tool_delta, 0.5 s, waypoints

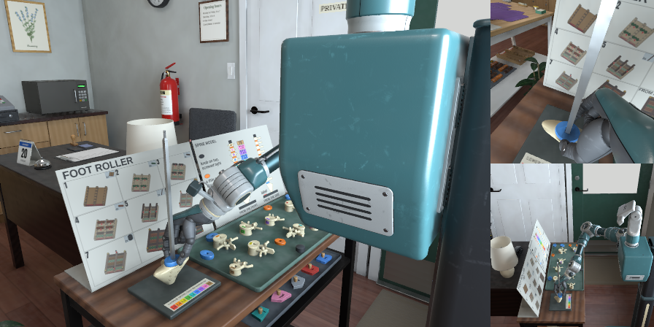R -172 432 742, -28 90 -34, -78 0 63, 19, tips 15 23 124, 15 68 125, 7 45 62, -10 43 56, -22 42 51. Base. Camera 522, 0 27 96, 100 1 0

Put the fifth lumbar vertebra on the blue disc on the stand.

R475500447500500501518t500488500i500515500m500498508r500498506l500498505
